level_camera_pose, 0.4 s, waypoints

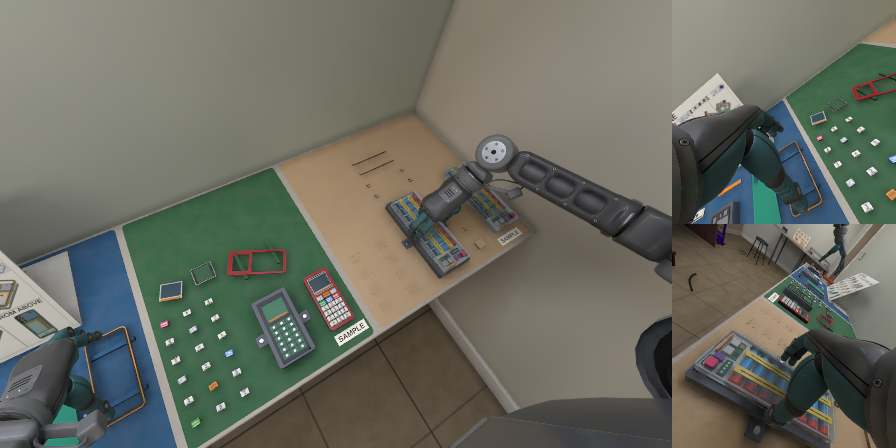R 279 637 360, -1 100 -1, -86 -1 -50, 77, tips 15 0 124, 24 92 125, 7 92 125, -10 42 56. L -319 519 24, -1 100 0, 51 0 -86, 96, tips 15 12 123, 21 -106 124, 4 -106 125, -13 -107 122. Base. Camera 1499, 6 87 49, 100 -7 0
R570659340499600499414499450077t500500500i500500500m500500500r500500500 L420630256499600500551500414096t500500500i500500500m500500500r500500500 B500500500

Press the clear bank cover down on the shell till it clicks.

R570659340499600499414499450082t500498500i500503500m500503500r500499507
